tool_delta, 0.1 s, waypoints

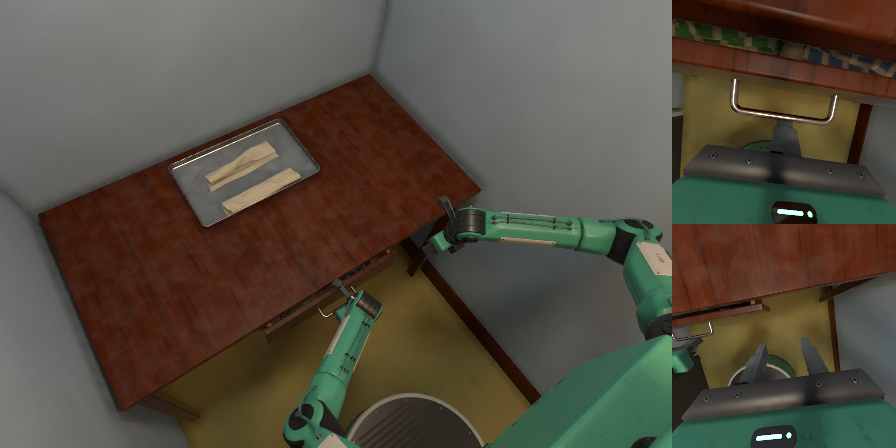R 392 1095 558, -14 97 20, 82 0 57, 49. L 144 1285 409, -15 95 26, 83 -1 55, 0. Base. Camera 1996, 8 87 49, 100 -9 0

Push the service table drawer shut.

R500500500501500501500 L510500500500501500500 B500500500
